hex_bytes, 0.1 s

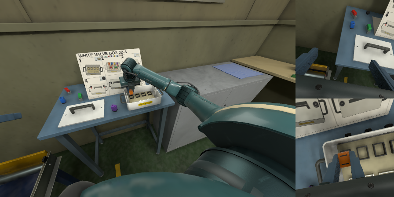R -113 371 536, -12 92 37, 95 -1 31, 21. L -495 254 197, -26 61 75, 95 1 32, 110. Base. Head -33 39. Camera 444, 0 64 77, 100 0 0

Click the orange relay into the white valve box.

7EE800835800800800E56800800800800800800000800800800800800
